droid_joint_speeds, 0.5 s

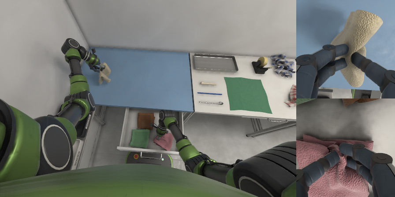R joints -25 -3 73 25 -101 40, 311 -62 697, 0 -1 -100, 96 -28 0, 1, tips 0 -16 143, 12 0 145, -12 4 146. L joints 26 36 65 42 -107 71, 655 411 969, 17 0 -98, 1 -100 0, 1, tips 0 15 144, 12 -4 146, -12 -3 145. Torso joints 707. Base. Head 6 63. Camera 97 8 1692, 45 4 -89, 10 -99 0

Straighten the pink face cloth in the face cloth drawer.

[0.02, 0.01, -0.01, -0.01, -0.01, -0.01, 0.70, 0.000, -0.082, 0.032, 0.000, 0.101, 0.029, 0.000, 0.099, 0.028, 0.00, 0.00, 0.00, 0.00, 0.00, 0.00, 1.00, 0.000, 0.000, 0.000, 0.000, 0.000, 0.000, 0.000, 0.000, 0.000, 0.000, 0.000, 0.000, 0.000, 0.00, 0.00]
